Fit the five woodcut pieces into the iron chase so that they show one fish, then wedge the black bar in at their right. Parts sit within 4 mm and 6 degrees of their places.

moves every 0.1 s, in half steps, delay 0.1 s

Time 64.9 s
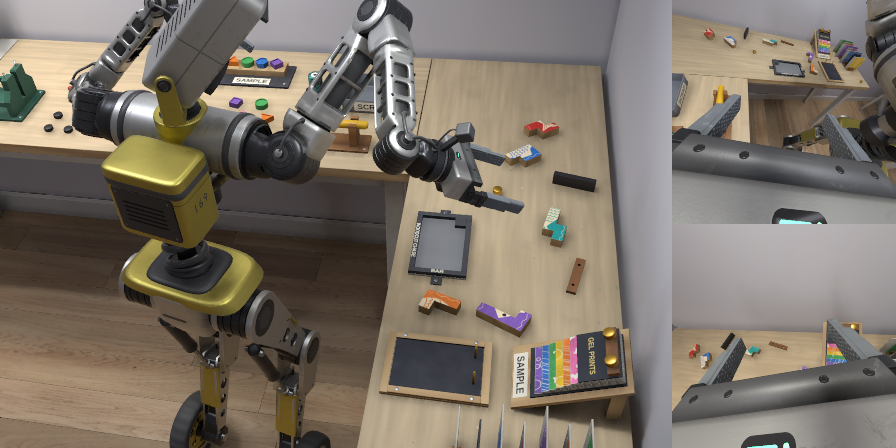C544 R559718497588546510510502401110e508675562 L427732627577546455453492412110e334754637

hold
R500494500 L500494500
R500480500e500482500 L500480500e500482500
R500464500e500464500 L500464500e500464500
R500454500e500454500 L500454500e500454500
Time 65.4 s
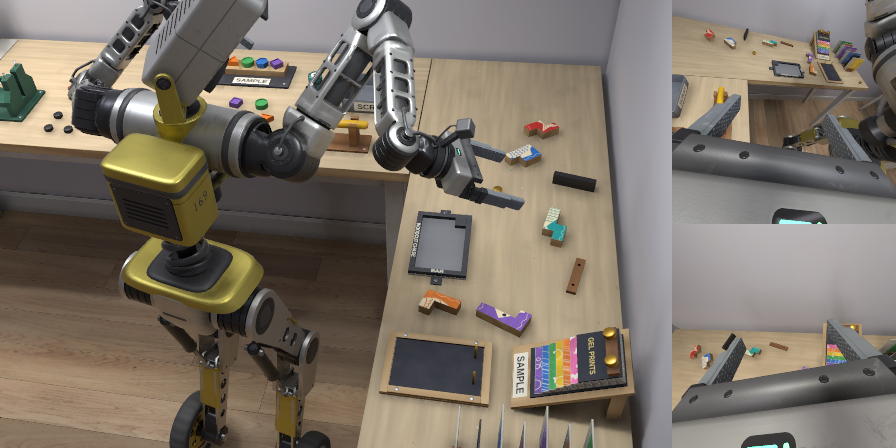C544 R559715498588546510510502401110e508673562 L427728627577546455453492412110e334753637

R500452500e498454501 L500452500e501454502
R500454500e500456500 L500456500e500456500
R500466500e503460498 L500468500e496462498
Re503476498 L500484500
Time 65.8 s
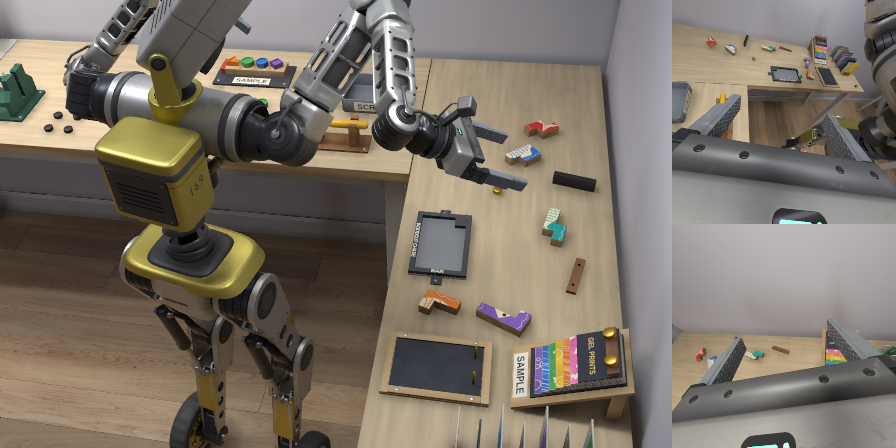C544 R559705498588546510510502401110e508664562 L427719627577546455453492412110e334743637

hold
hold
R500498500
hold
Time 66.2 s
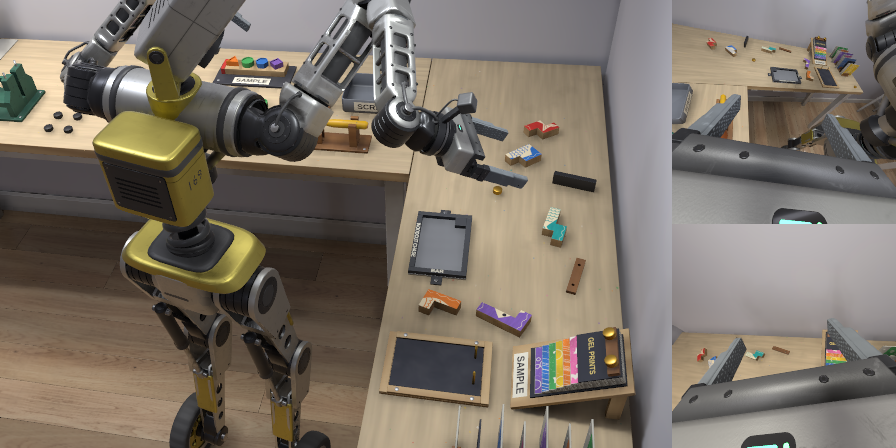C544 R559705498588546510510502401110e508661562 L427718627577546455454492412110e333740637

hold
B504500493
B511500481
B519499466
R503500501 L504502502 B527499453
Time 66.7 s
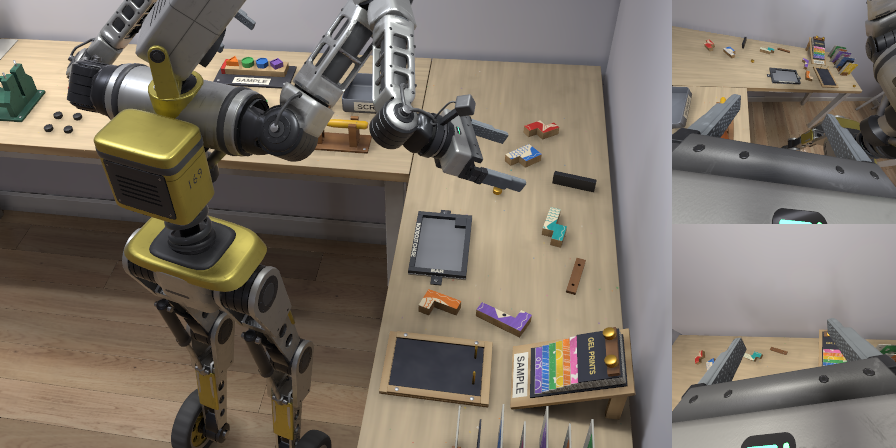C544 R558704494589546507507502400110e509661561 L431717629575546453450493414110e337740640

B534498441
R499500498 L503500501 B538498433
B541497428
R501502497 B542497426
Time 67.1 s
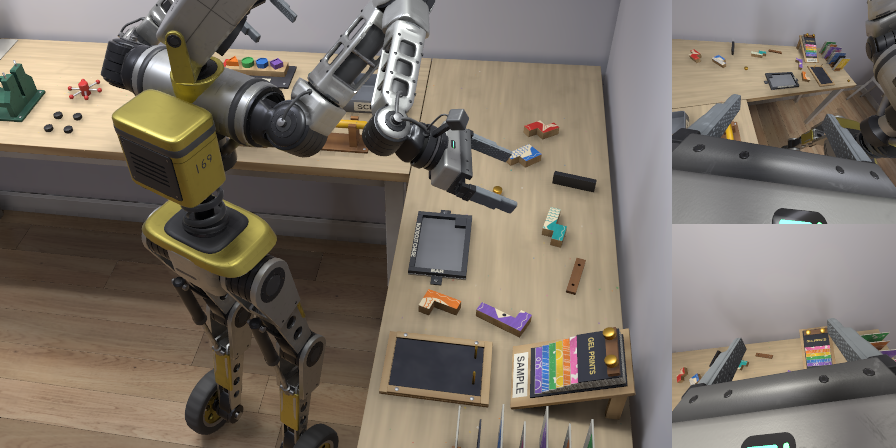C544 R554704481588546491489502401110e518661555 L455718636565546440436492424110e361740662

B541497426
B538498431
B535498439
B529498449
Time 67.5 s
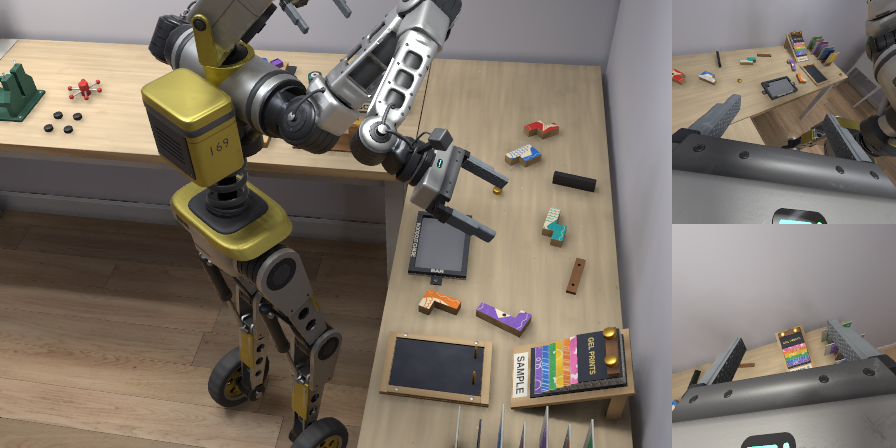C544 R547705466584546472468502405110e527660546 L482718639551546427421492439110e397740685

R501500502 B522499461
B513500475
R498498501 B505500489
R499498503 L496500500 B501500493
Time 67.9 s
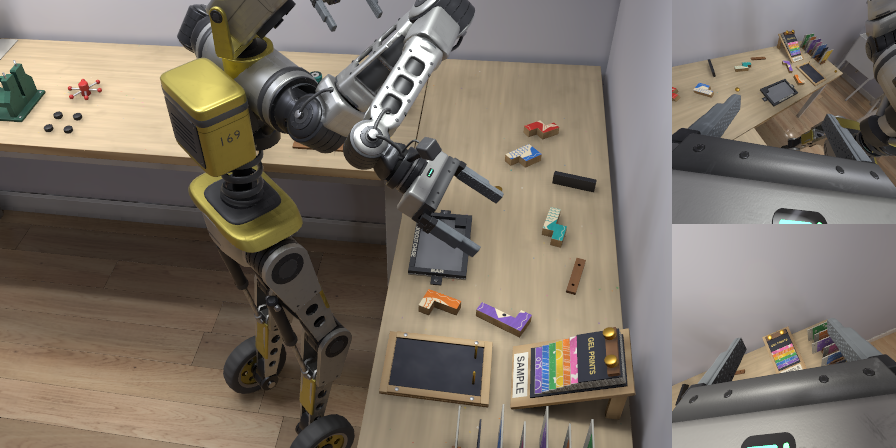C544 R543705459581546464458502409110e532661540 L496718638543546423415492448110e419740694

R500500500 B499500486
L500500500 B500500473
R498500497 B500500462
B500500452
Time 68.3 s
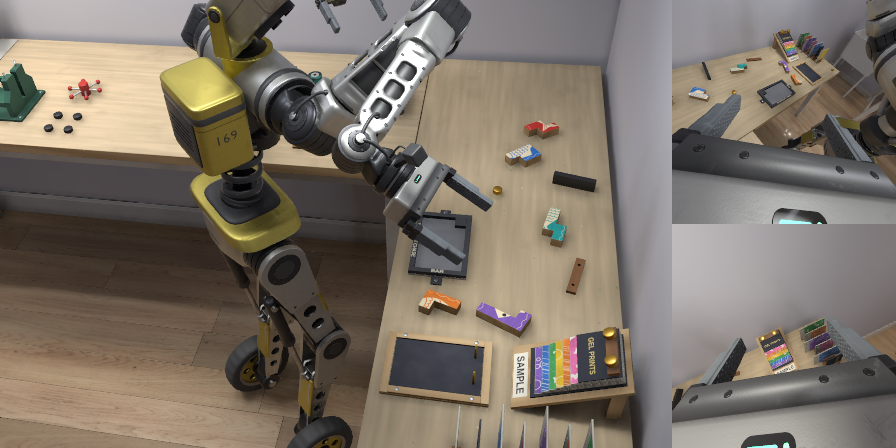C544 R536704454579546459453502412110e530661536 L499718634539546420412492452110e424740694

L502500499 B500500443
R499500498 B500500435
B500500430
B500500425
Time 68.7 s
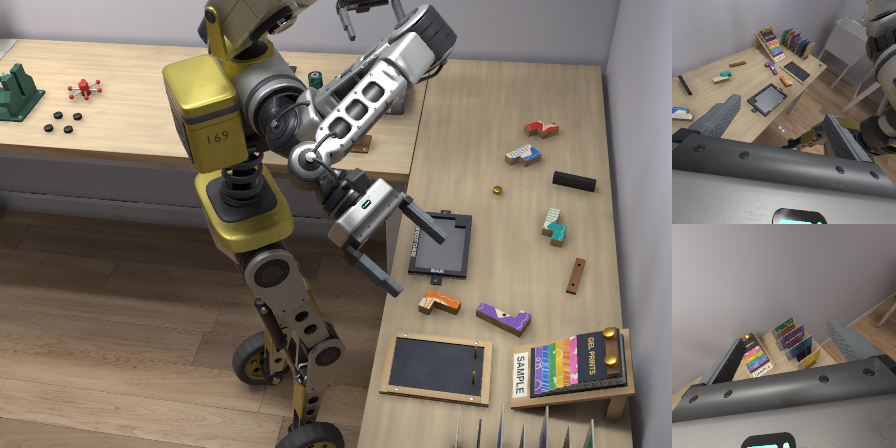C544 R517704439572546448441502419110e523661521 L508718624527546415406492466110e444740694

B500500422
R498500501 B500500420
B499500420
B499500422
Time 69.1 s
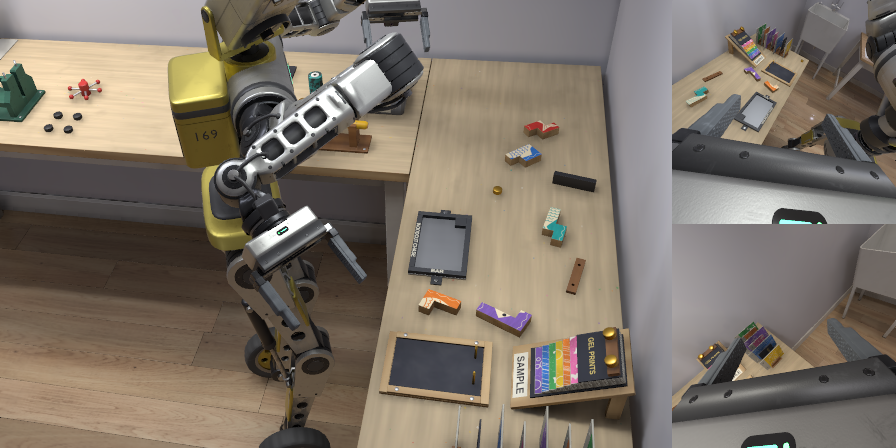C544 R479704422556546431422502437110e508661502 L518718603504546411401492491110e472740688

B500500425
B500500430
R502500499 B500500437
B499500445
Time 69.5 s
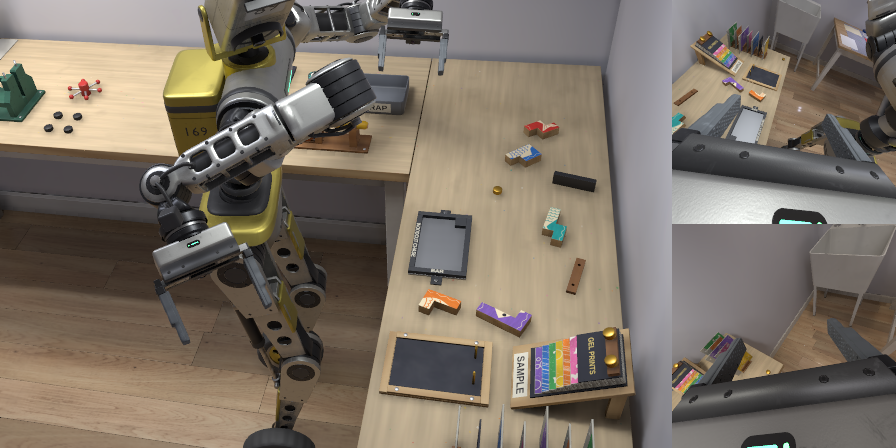C544 R445704416540546421410502456110e490660487 L522718584485546413401492513110e496740677

R500500500 B500500454
B500500464
R503500501 L501500502 B500500475
R503500501 B500500486
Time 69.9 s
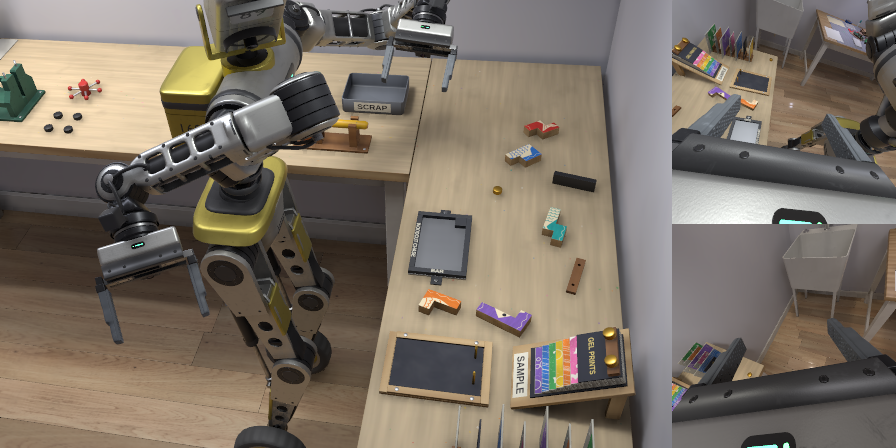C544 R426704416530546417406502467110e477660480 L523718573474546415403492525110e510740667

R503500501 L499500503
hold
hold
hold
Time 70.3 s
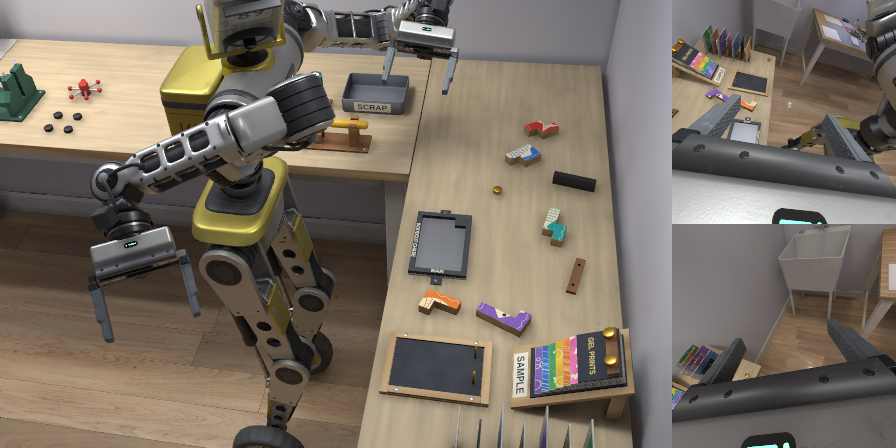C544 R423704416528546416405502469110e475661479 L523718572472546416404492527110e512740665

hold
B503500500
B514500500
B530500500
B544500500
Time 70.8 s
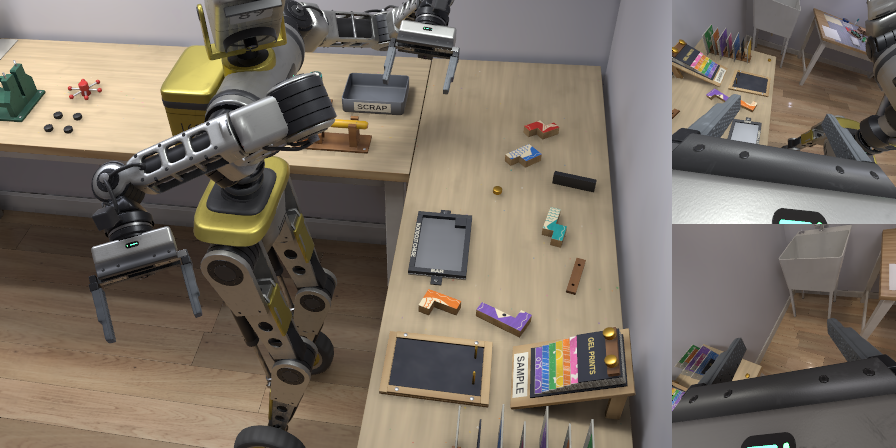C544 R424704416528546416405502469110e477661478 L524717571473546416404493527110e514740665

B553500500
B556500500
B553500500
B543500500
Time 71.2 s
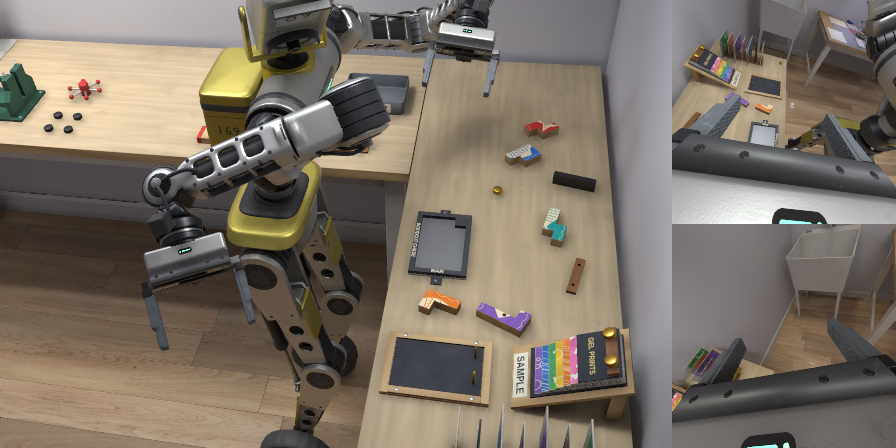C544 R446704411528546416405502469110e498661474 L545718567473546416404492527110e535740661

B529500500
B513500500
hold
hold
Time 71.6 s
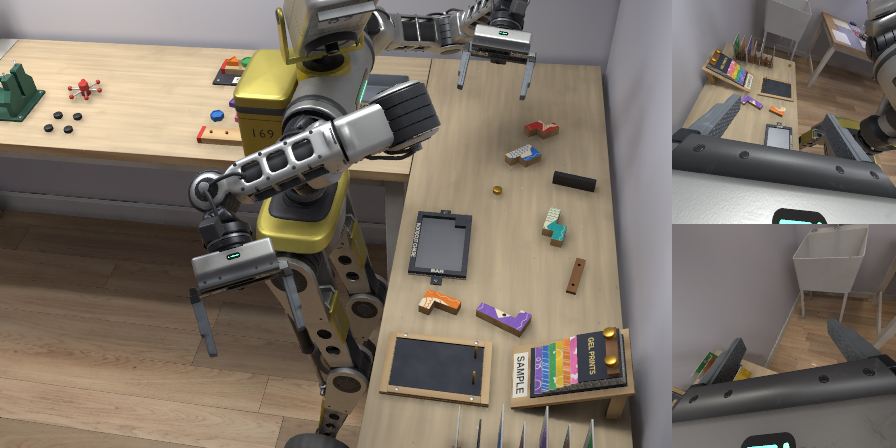C544 R460705408528546416405502469110e512661471 L559718564472546416404492527110e548740658

hold
hold
hold
hold
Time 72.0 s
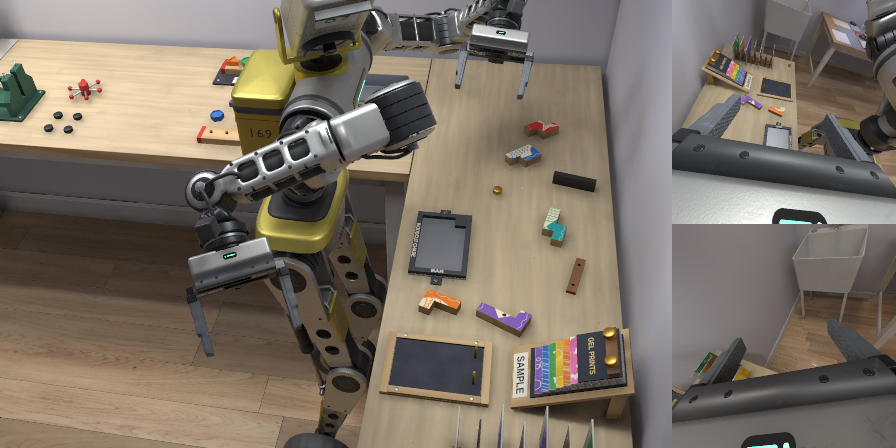C544 R459704409528546416405502469110e511661471 L558718564472546416404492527110e548740658

hold
L501502497
L500504488
L500510477499502503500
L499516463499504505500e512500481
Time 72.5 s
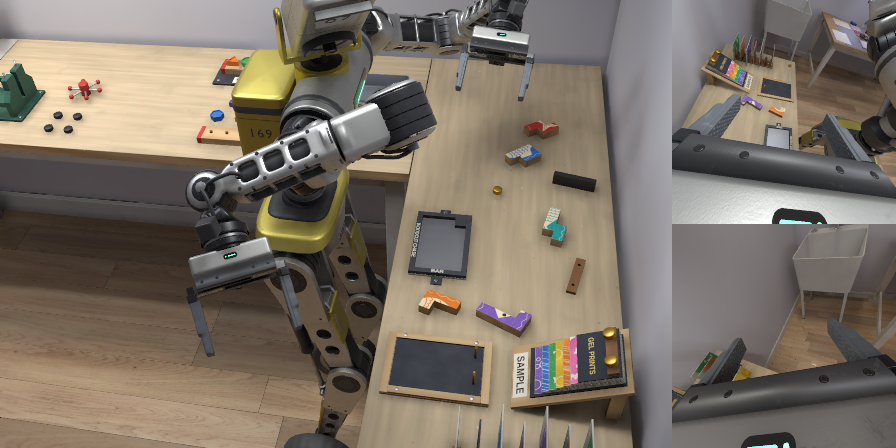C544 R459704409528546416405502469110e511661471 L558718563473546416404492527110e548741657

L498522450500504507500e516498476
L496528439501504506500e519498470
L492536428503504505500e523498461
L485546420504504507500e523498456
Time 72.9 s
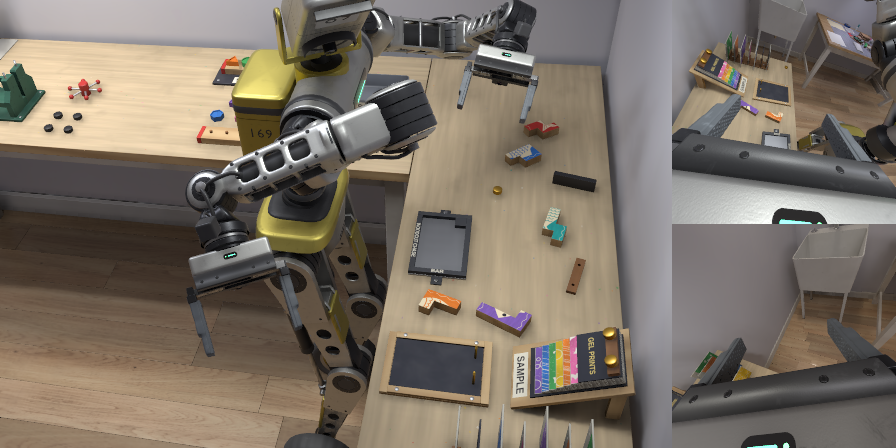C544 R459704409528546416405502469110e511661471 L558724551467545417406487530110e552741652

L478556413506506506500e524496451
L472564410508506502500e525492445
L465574411511508498500e524490443
L459582415511508496500e521490441
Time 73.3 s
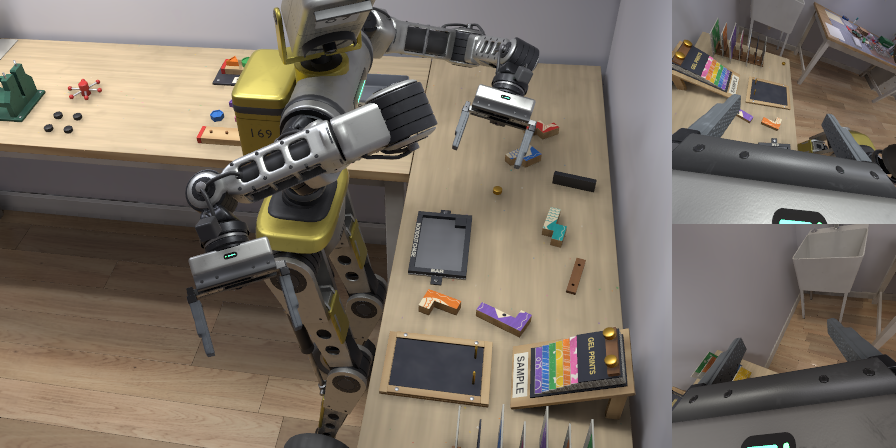C544 R459704409528546416405502469110e511661471 L553736532462548421408483534110e557740641

L454590423512508493500e519486442
L453594433513508490500e517484443
L454598443512510486500e514482442
L457598456513510483500e513480443
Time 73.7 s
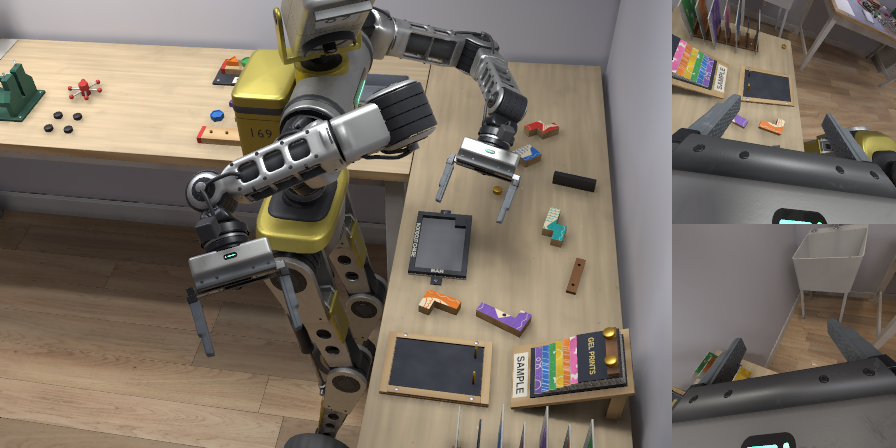C544 R459705409528546416405502469110e511661471 L543756516460557428409485539110e561737628

L463596469513510483500e510478447
L469590479512510481500e507478454
L476582487510510482500e505480457
L483572494509508483500e503482463
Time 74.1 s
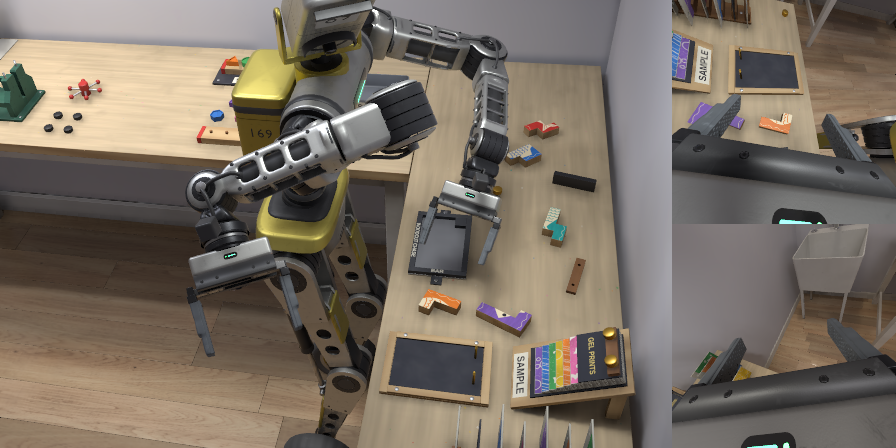C544 R459704409528546416405502469110e511661471 L536776510463569437411493545110e564733617

L488560500508508486500e502484468
L492544502506506487500e501488478
L497532502504504491500e500494484
L498518501e500494488
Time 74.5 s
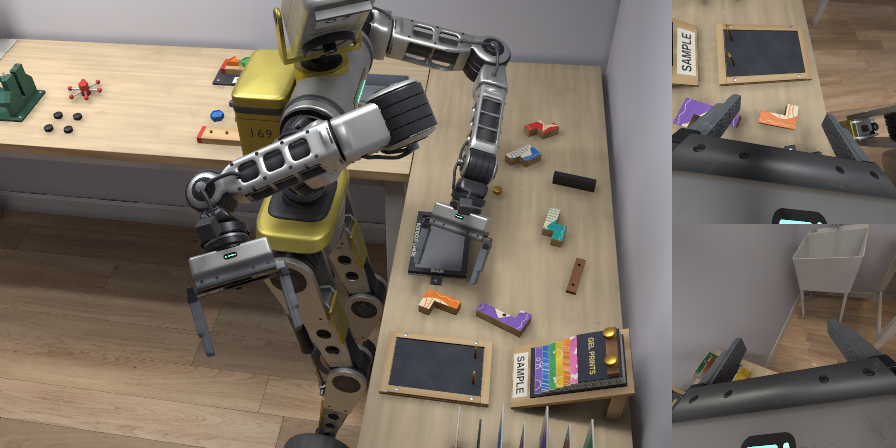C544 R459704409528546416405502469110e511661471 L534788510467575443413499549110e564730610

L500506500502502499500e501496497
hold
L500500500
hold
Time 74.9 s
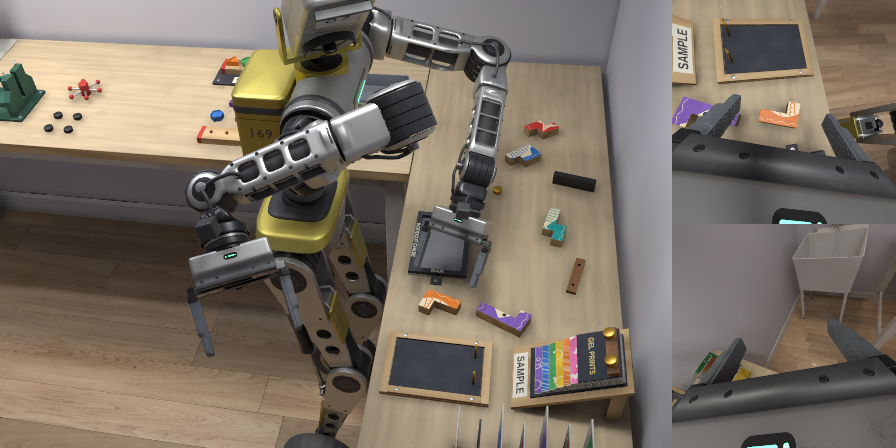C544 R459704409528546416405502469110e511661471 L534789510467576444414500550110e564729609

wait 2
L497516499500500500486
L497534499
L498550497500498500500
L500556496
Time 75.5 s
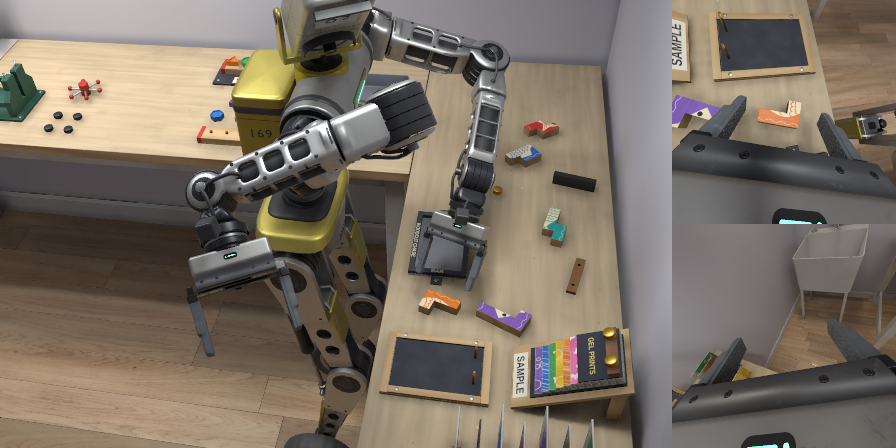C544 R459704409528546416405502469110e511661471 L533794509467576444413500550096e564731609

L498548497
L499536498
L500528500
L500526500
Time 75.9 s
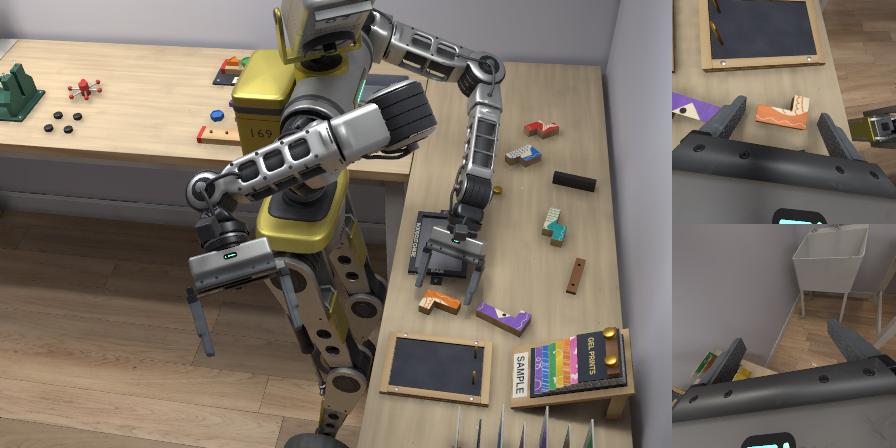C544 R459704409528546416405502469110e511661471 L533803509468576444413500550096e561737607

L500522500
L500518500
L500510500
L500504500
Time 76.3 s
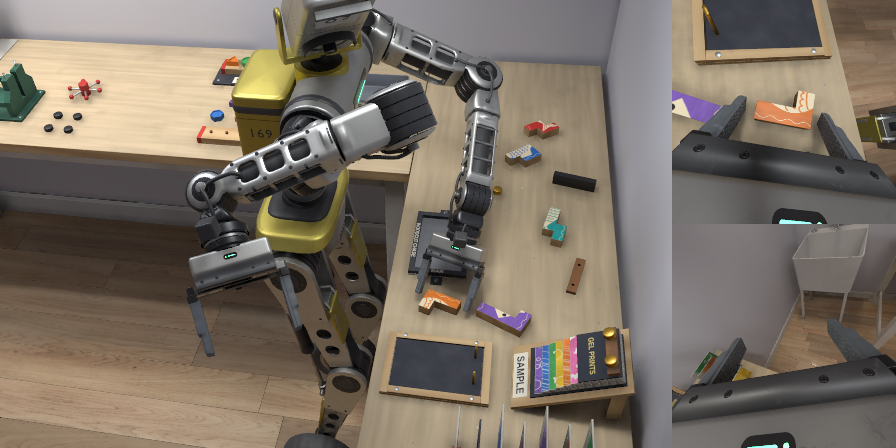C544 R459704409528546416405502469110e511661471 L533808509468576444413500550096e560740607

hold
hold
L500500500500498500460
L500500500500498500460
L500500500500500500460
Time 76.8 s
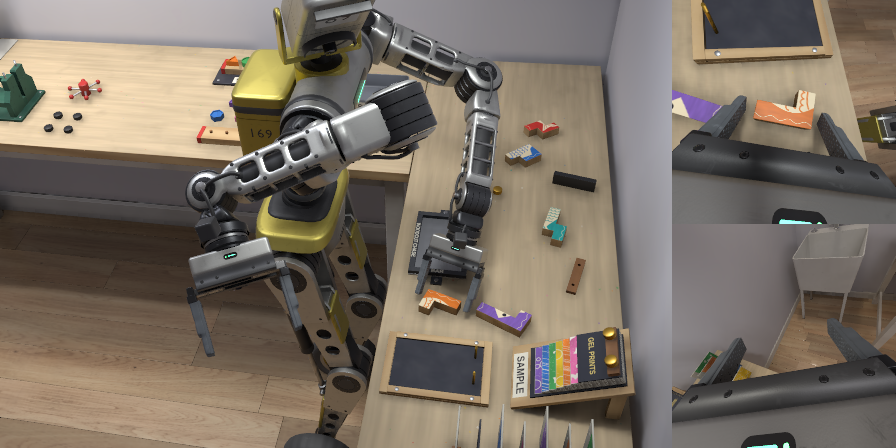C544 R459704409528546416405502469110e511661471 L533808509468576444413500549096e560740607

L500500500500500500460
L500500500500500500490
L500500500500500500490
L500500500500500500490
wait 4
L500500500500500500513
hold
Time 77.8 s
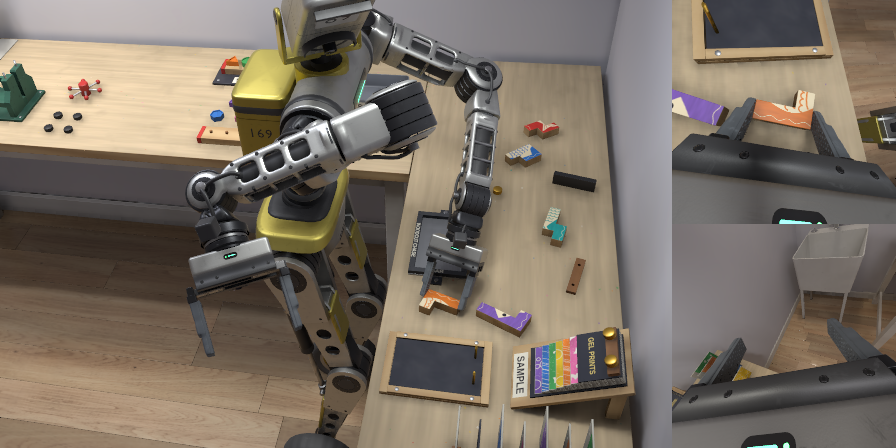C544 R459704409528546416405502469110e511661471 L533808509468576444413500549073e560740607

hold
hold
L500500500505500497500
L501500502515500491500
L502502503522500487500
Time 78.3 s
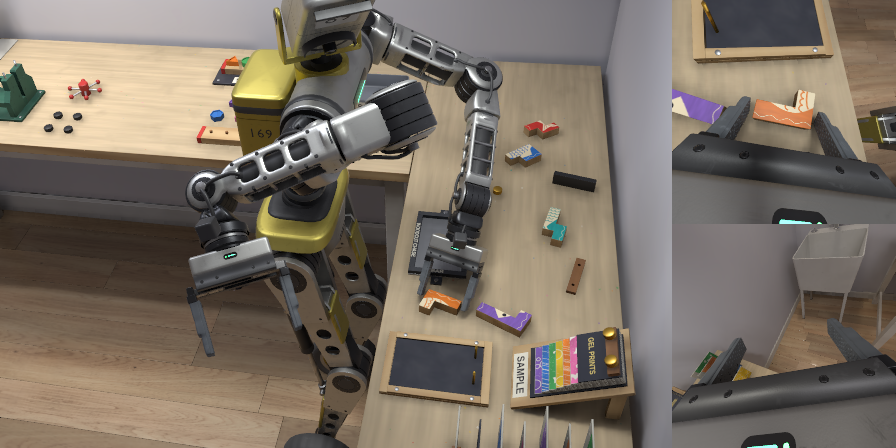C544 R459704409528546416405502469110e511661471 L533808509469577444413500549086e560740606

L502502503526500485500
L502502503524500486500
L504502502521500488500
L503502501514500492500
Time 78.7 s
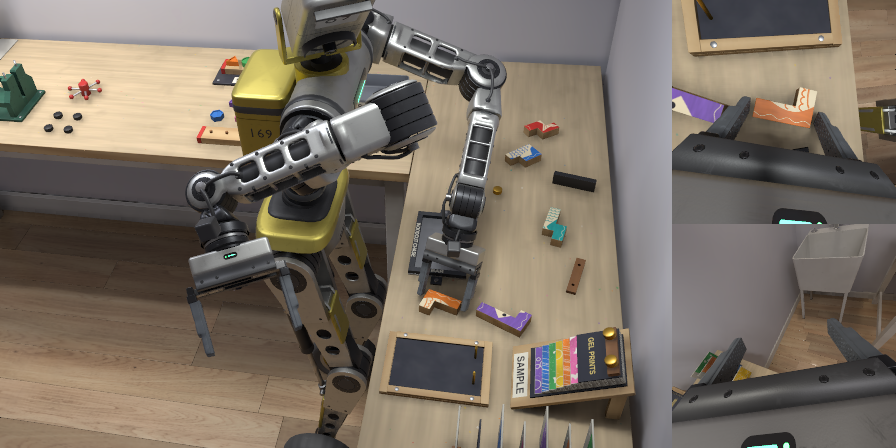C544 R459704409528546416405502469110e511661471 L533808509476587457413500549086e561733597

L500500500
hold
hold
L500500500500500500460
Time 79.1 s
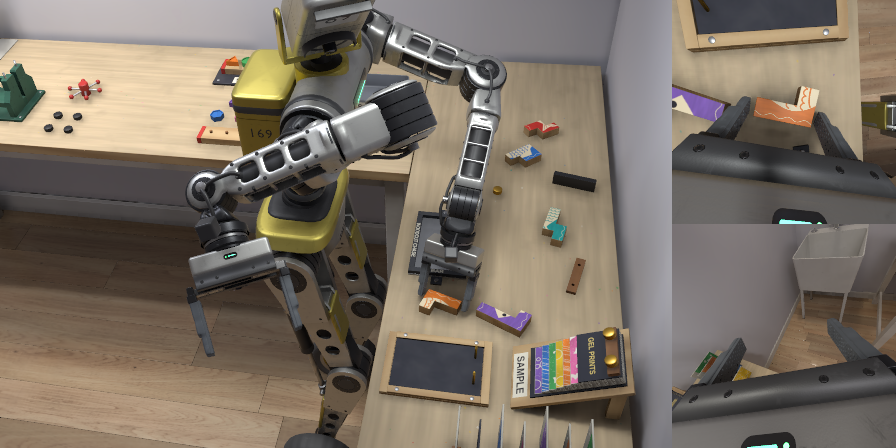C544 R459704409528546416405502469110e511661471 L534808510480591464413500549086e560731594

L500500500500500500460
L500500500500500500460
L500500500500500500490
L500500500500500500490
L500500500500500500490
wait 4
L500482500
L500464500500496500500
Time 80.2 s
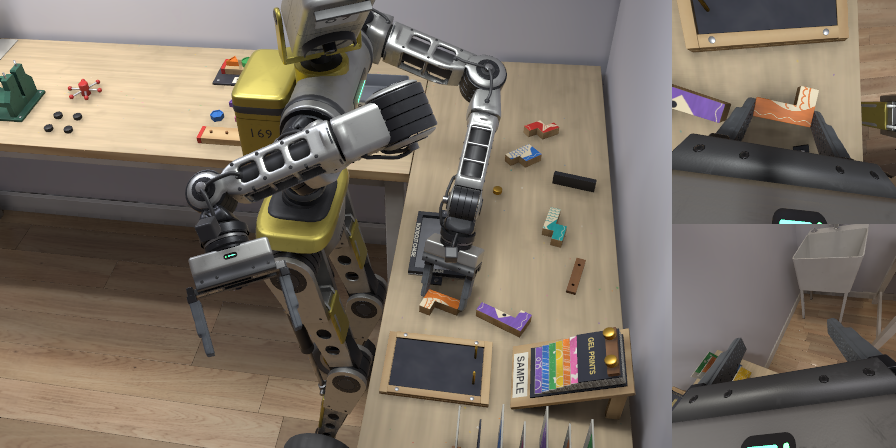C544 R459704409528546416405502469110e511661471 L534808510480591464413500549073e560731594

L500460504500486500500
L501466509500476500500e512468512
L499470514500468500500
L498472520500464500500
